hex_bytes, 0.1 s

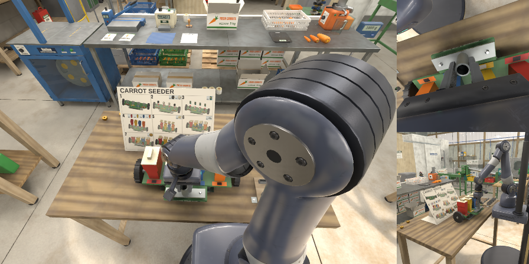R -47 602 255, 1 100 -2, -100 1 3, 27. Base. Camera 716, 0 76 65, 100 0 0

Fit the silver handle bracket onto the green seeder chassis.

803801834800800800FFF800800800
